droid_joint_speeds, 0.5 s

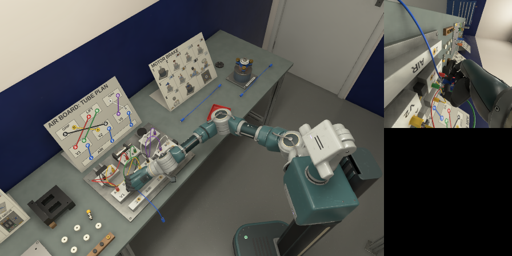R joints 66 46 -75 84 28 -34 -14, 747 -225 909, 69 -45 -56, 55 84 0, 2, tips 18 34 106, 19 56 107, 7 45 63, -10 43 56, -22 42 51. Torso joints 657. Base. Camera 533 428 2100, -7 -61 -79, -99 11 0

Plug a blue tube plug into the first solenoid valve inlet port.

[-0.15, -0.06, 0.09, -0.07, -0.33, 0.09, 0.12, 1.00, 0.000, 0.000, 0.000, 0.000, 0.000, 0.000, 0.000, 0.000, 0.000, 0.000, 0.000, 0.000, 0.000, 0.000, 0.000, 0.000, 0.000, 0.000, 0.000]
